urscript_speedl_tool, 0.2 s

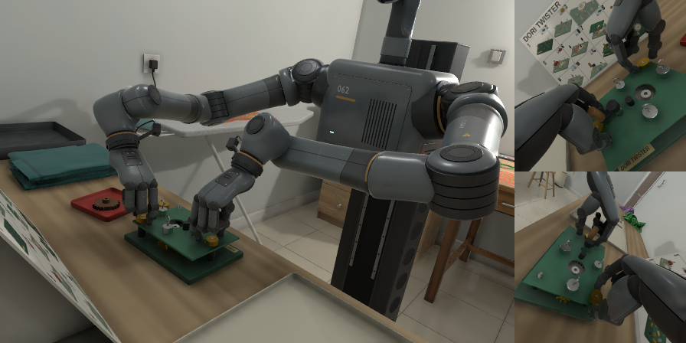R -198 361 702, 1 100 0, 60 0 -80, 16, tips 17 24 124, 26 69 125, 6 44 75, -13 41 67. L -45 359 654, 1 100 -1, 70 0 72, 16, tips 17 -24 124, 26 -70 125, 6 -44 75, -13 -40 67. Camera 426, 4 32 95, 99 -13 0

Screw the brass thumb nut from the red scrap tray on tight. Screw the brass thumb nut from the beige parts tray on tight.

speedl(in_tool([0.001, -0.003, 0.000, 0.00, 0.00, 0.00]), a=5) # right
rq_move(214) # right
set_thumb([0.000, 0.000, 0.000]) # right
set_index([0.000, 0.000, 0.000]) # right
set_middle([0.000, 0.000, 0.000]) # right
set_ring([0.000, 0.000, 0.000]) # right
speedl(in_tool([-0.025, -0.029, 0.005, -0.01, 0.01, -0.34]), a=5) # left
rq_move(214) # left
set_thumb([0.000, 0.000, 0.000]) # left
set_index([0.000, 0.000, 0.000]) # left
set_middle([0.000, 0.000, 0.000]) # left
set_ring([0.000, 0.000, 0.000]) # left
